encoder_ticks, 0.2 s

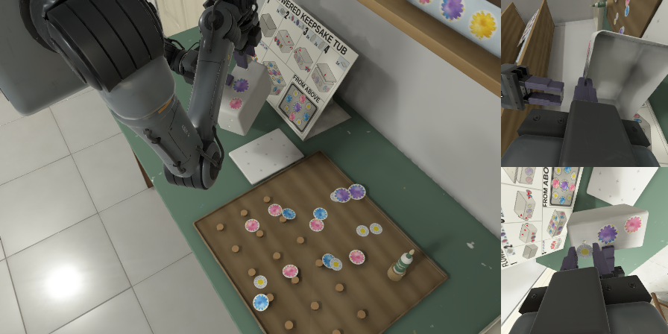R joints 9 0 -35 116 14 -107 90, 431 -24 287, 23 14 -96, -90 -35 -27, 31. L joints 34 45 -96 98 22 22 -64, 385 -2 220, 35 -94 -5, 25 14 -96, 2. Torso joints 607. Base. Camera -89 -654 923, 38 45 -81, 76 -66 -1
2150,2054,1651,3364,2212,826,3074,31,2438,2555,957,3167,2298,2293,1315,2,607,0,0,2048

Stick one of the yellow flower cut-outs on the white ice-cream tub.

2143,2051,1652,3345,2214,850,3069,28,2438,2555,957,3167,2298,2294,1315,0,607,0,0,2048
